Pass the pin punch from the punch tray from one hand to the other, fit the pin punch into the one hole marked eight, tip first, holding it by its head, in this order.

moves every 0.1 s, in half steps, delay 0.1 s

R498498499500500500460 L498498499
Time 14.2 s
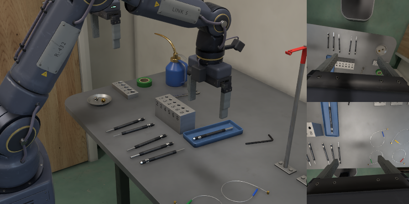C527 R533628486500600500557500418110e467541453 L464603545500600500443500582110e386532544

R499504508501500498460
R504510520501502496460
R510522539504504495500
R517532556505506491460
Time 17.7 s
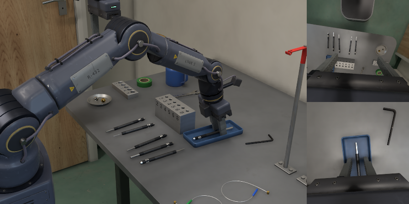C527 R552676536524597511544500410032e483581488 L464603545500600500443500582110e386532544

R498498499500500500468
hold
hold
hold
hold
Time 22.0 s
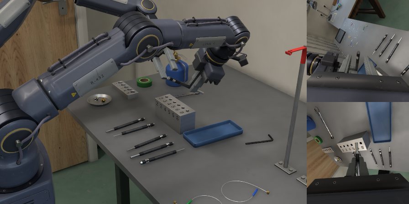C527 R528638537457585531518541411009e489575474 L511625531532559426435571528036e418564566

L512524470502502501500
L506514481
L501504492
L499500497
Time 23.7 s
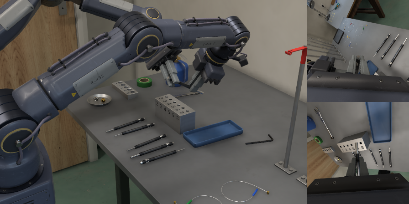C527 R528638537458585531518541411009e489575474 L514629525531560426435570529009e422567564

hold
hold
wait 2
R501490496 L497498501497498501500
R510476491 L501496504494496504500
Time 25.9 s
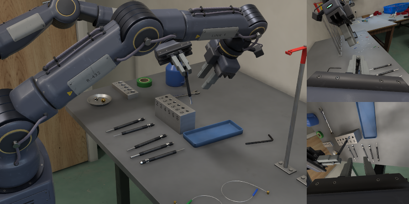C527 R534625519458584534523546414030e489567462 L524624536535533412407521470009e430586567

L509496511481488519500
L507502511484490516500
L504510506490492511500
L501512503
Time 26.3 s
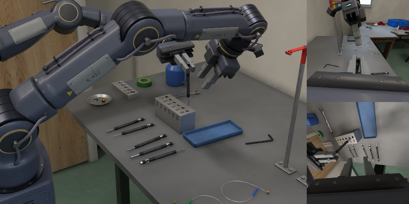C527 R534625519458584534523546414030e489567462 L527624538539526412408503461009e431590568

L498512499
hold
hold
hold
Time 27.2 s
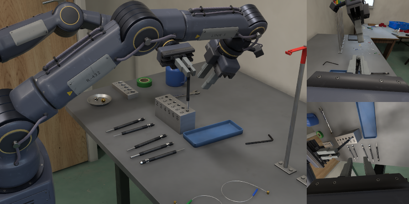C527 R534625519458584534523546414030e489567462 L528628539540526412409500459009e431593568

L496510499
L496510499
L498510499
L498510499
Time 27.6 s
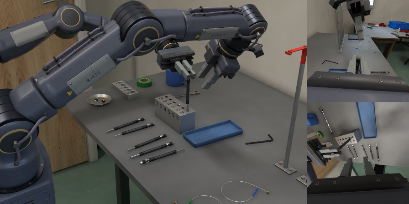C527 R534625519458584534523546414030e489567462 L528630539540526412409500459009e431594568

L496510499
L496508499
L496508499
L496510499
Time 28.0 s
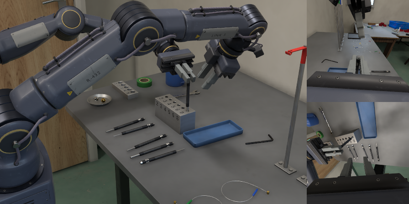C527 R534625519458584534523546414030e489567462 L528632539540526412409500459009e432595568

L496510501
L496510501
L498508499
L498510499
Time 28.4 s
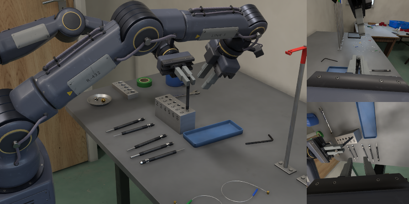C527 R534625519458584534523546414030e489567462 L528635539540526412409500459009e432597568

L496510499
L496510501
L496508499
L496510499
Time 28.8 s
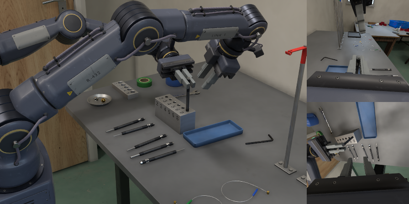C527 R534625519458584534523546414030e489567462 L528637539540526412409500459009e432598568

L496510499
L496510499
L496510499
L496510499
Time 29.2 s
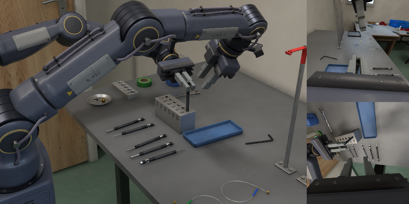C527 R534625519458584534523546414030e489567462 L528640539540526412409500459009e433600568

L497510501
L497508501
L496510499
L496510499
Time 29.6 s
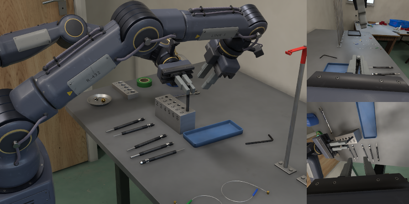C527 R534625519458584534523546414030e489567462 L528642539540526412409500459009e433602568

L496508499
L496504499
hold
hold
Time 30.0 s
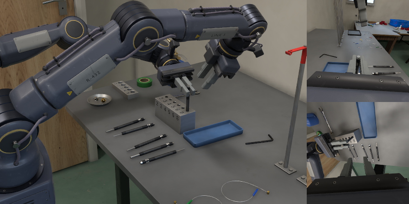C527 R533625519458584534523546414030e489567462 L528644539540525412409500459009e433603568

L498498499
hold
L496498499
hold
hold
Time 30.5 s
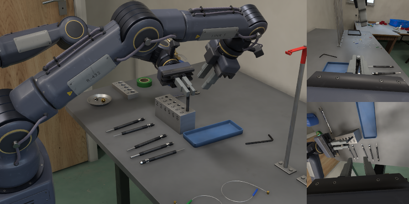C527 R534625519458584534523546414030e489567462 L528644539540526412409500459009e433603568

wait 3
L498498499500500500525
hold
L496498499
hold
hold
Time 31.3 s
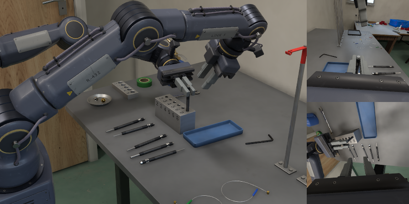C527 R534625519458584534523546414030e489567462 L528644539540526412409500459011e433603568

hold
L496496501
L492494510
L487488521
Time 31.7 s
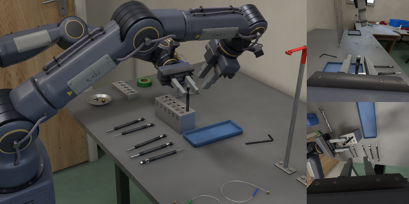C527 R534625519458584534523546414030e489567462 L528644539540526412409500459034e433603568

L480476533
L476464545
L474458552
L471456556
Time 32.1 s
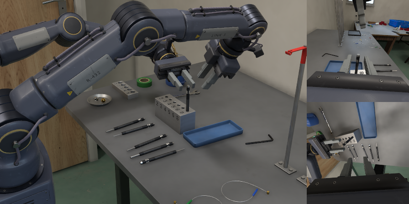C527 R534625519458584534523546414030e489567462 L524638547540526412409500459034e430600572

L473460548
L478466541
L484474528
L488484517
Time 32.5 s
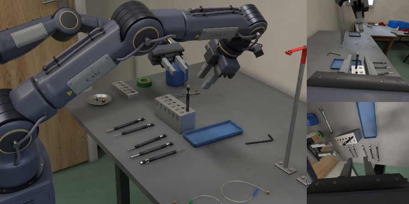C527 R533625519458584534523546414030e489567462 L520632556540526412409500459034e427598575

L491492508
hold
L496498499
hold
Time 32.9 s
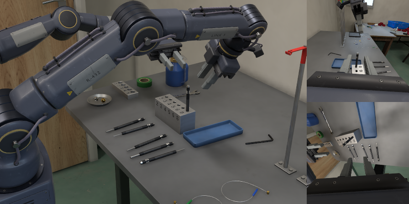C527 R534625519458584534523546414030e489567462 L519630559540526412409500459034e427597576

hold
hold
hold
hold
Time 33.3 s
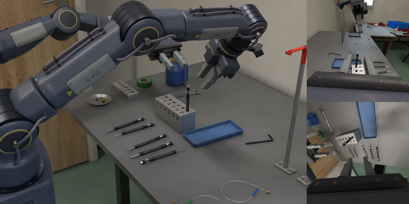C527 R534625519458584534523546414030e489567462 L519630559540526412409500459034e427597576

hold
hold
hold
hold
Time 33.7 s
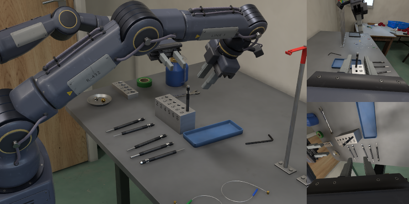C527 R534625519458584534523546414030e489567462 L519630559540526412409500459034e427597576

done
